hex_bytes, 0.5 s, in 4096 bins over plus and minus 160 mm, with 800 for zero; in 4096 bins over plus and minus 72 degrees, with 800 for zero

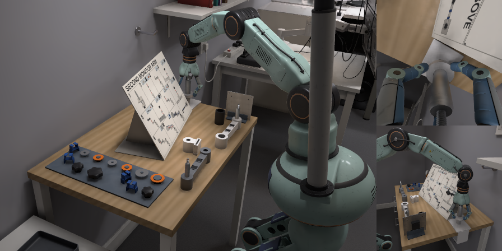R 30 686 1575, 0 100 -1, -89 1 45, 50, tips 0 -33 146, 30 16 146, -28 16 146. Base. Camera 1529, 2 48 88, 100 -5 0

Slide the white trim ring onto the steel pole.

80080180780080080094C80071583190E89184D6E888D851800800800
